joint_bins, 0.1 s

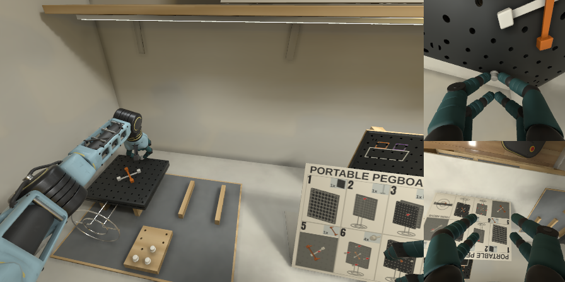R joints 137 74 -114 138 -80 81 134, 382 -213 1155, 32 11 -94, -32 95 0, 55, tips 19 -36 131, 19 35 131, -19 36 131, -19 -36 131. L joints 63 45 -46 44 47 -70 -61, 643 539 979, 35 25 -90, -58 81 0, 9, tips 19 13 132, 19 -13 132, -19 -7 129, -19 8 129. Torso joints 768. Base. Head 21 34. Camera 136 32 1486, 77 30 -57, 36 -93 0

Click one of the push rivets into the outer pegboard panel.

128 128 128 128 128 128 128 127 128 128 128 128 128 128 128 128 128 128 128 128 128 128 128 128 128 128 128 41 128 130 128 128 126 128 128 126 128 128 130 128 128 128 128 128 128 128
